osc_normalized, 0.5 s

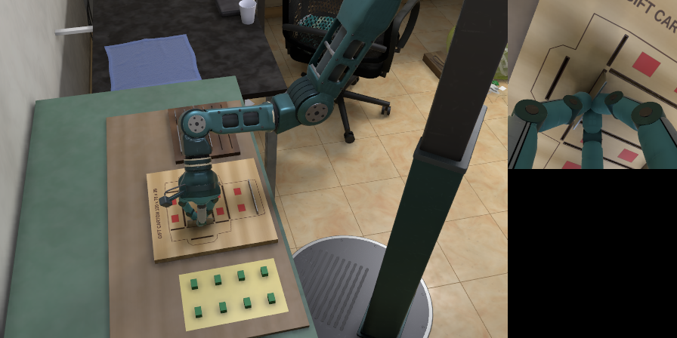R 346 340 49, 5 4 -100, 63 -78 0, 0, tips 0 -10 152, 6 3 151, -6 3 151. Base. Camera -134 980 1016, 33 -62 -71, -89 -46 0

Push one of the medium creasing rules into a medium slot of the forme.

[0.007, 0.008, -0.030, -0.055, 0.060, 0.001, 0.75, 0.000, 0.000, 0.000, 0.000, 0.000, 0.000, 0.000, 0.000, 0.000, 0.000, 0.000, 0.000]
